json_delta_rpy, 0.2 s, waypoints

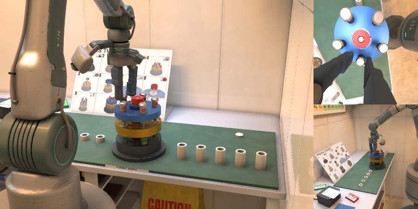R 465 127 192, -2 2 -100, -97 24 3, 34. Base. Camera -405 -563 556, 80 50 -34, 53 -85 -1

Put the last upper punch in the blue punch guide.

{"arm": {"position": {"x": -3.9, "y": -0.3, "z": 36.7}}, "base": {"forward": 0.1, "left": 0.0, "turn_left": 0.0}}
